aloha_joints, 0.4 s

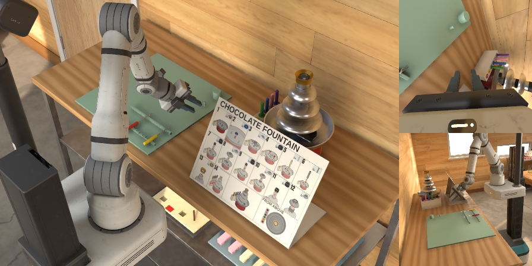R joints -35 34 124 84 -39 65, 553 177 126, 64 -31 -70, 58 -40 71, 26. Torso joints 532. Base. Camera -453 -906 1384, 50 53 -68, 71 -71 -3
[-0.613, 0.593, 2.168, 1.469, -0.677, 1.137, 0.23, 0.532, 0.000, 0.000, 0.000]

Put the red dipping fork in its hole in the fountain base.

[-0.818, 0.583, 2.243, 1.457, -0.610, 0.434, 0.23, 0.532, 0.000, 0.000, 0.000]
